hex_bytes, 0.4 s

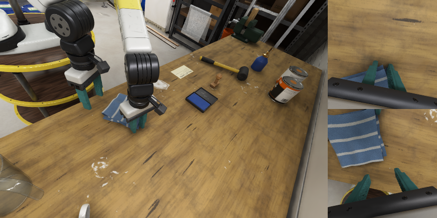R -185 424 375, 1 100 -1, -28 -1 -96, 64. L -17 480 310, 0 100 0, -76 0 -65, 26. Camera 494, 13 75 65, 98 -17 0

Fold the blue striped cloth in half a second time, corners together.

8008027B28008008005968047FD7488067F8803663
